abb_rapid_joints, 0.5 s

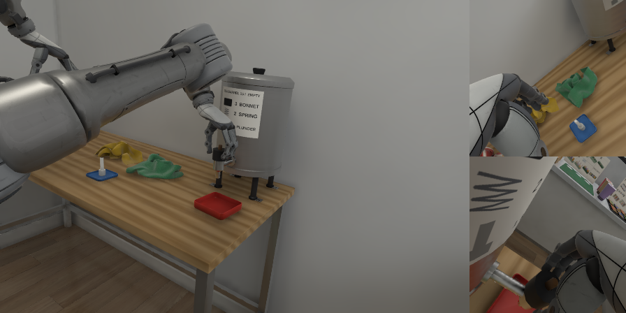R joints 110 24 -105 48 -84 105 -56, 712 -78 982, 0 0 -100, 6 -100 0, 52, tips 13 16 134, 25 85 136, 6 85 136, -11 85 132. L joints 40 101 1 118 -82 89 -141, 435 356 1133, 0 0 -100, -100 0 0, 104, tips 9 10 133, 25 -112 135, 6 -113 135, -11 -113 131. Torso joints 604. Camera 39 -595 1226, 79 54 -29, 58 -81 10
T_ROB_R: MoveAbsJ [110.0,23.7,-104.7,48.3,-83.9,104.8,-55.9], vmax, fine, tool0;
T_ROB_R: g_MoveTo 52.2;
T_ROB_R: Set_thumb [13.0,16.5,133.9];
T_ROB_R: Set_index [25.2,84.8,135.6];
T_ROB_R: Set_middle [6.2,84.9,135.5];
T_ROB_R: Set_ring [-11.2,85.1,131.5];
T_ROB_L: MoveAbsJ [40.2,100.7,1.4,118.3,-82.3,89.4,-140.8], vmax, fine, tool0;
T_ROB_L: g_MoveTo 103.7;
T_ROB_L: Set_thumb [8.8,9.9,133.1];
T_ROB_L: Set_index [24.9,-112.5,134.8];
T_ROB_L: Set_middle [6.5,-112.5,135.3];
T_ROB_L: Set_ring [-11.4,-113.2,131.3];
Set_torso [603.8];

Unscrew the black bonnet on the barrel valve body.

T_ROB_R: MoveAbsJ [110.0,23.6,-104.8,48.5,-84.2,104.7,-56.2], vmax, fine, tool0;
T_ROB_R: g_MoveTo 33.3;
T_ROB_R: Set_thumb [15.3,28.3,133.9];
T_ROB_R: Set_index [25.2,76.5,135.7];
T_ROB_R: Set_middle [6.2,77.5,135.5];
T_ROB_R: Set_ring [-11.1,77.8,131.6];
T_ROB_L: MoveAbsJ [39.9,100.7,1.6,118.2,-82.3,89.4,-140.9], vmax, fine, tool0;
